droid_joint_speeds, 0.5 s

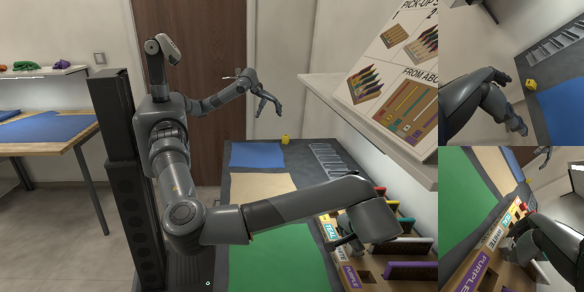R joints 6 79 4 89 114 -76 -88, 528 -491 850, 34 -5 -94, 18 98 1, 25, tips 18 25 124, 25 67 124, 6 66 124, -14 43 57. L joints 29 59 -11 128 51 -96 45, 549 258 952, 0 0 -100, -100 0 0, 96, tips 17 13 122, 29 -106 123, 6 -107 125, -18 -107 121. Torso joints 520. Base. Camera 140 -881 1379, 11 89 -45, 99 -15 -5

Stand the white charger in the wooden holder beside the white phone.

[0.00, 0.00, 0.00, 0.00, 0.00, 0.00, 0.00, 0.67, -0.003, -0.047, 0.010, 0.002, 0.024, 0.005, 0.000, 0.026, 0.006, 0.000, 0.000, 0.000, 0.00, 0.00, 0.00, 0.00, 0.00, 0.00, 0.00, 0.00, 0.000, 0.000, 0.000, 0.000, 0.000, 0.000, 0.000, 0.000, 0.000, 0.000, 0.000, 0.000, 0.000, 0.000, 0.000, 0.000]
